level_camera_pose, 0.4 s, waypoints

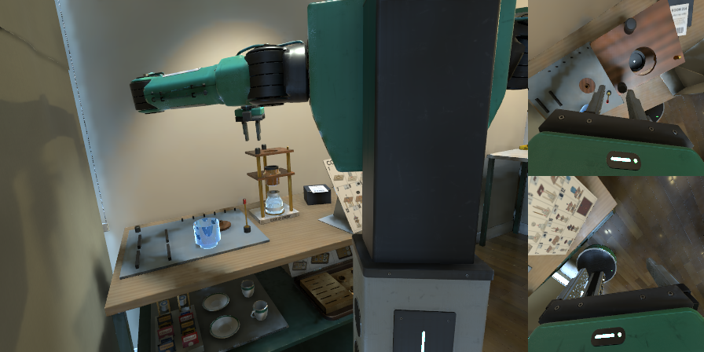R 691 -10 961, 0 100 0, 99 0 -16, 110. L -52 92 1135, 4 98 17, 96 1 -28, 40. Base. Camera 461, -2 22 98, 100 7 0
R673498490500600500599500484110 L487523534504598517596501472040 B500500500

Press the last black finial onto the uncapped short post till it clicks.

R673497490500600500599500484110 L455538540499599516600502496040
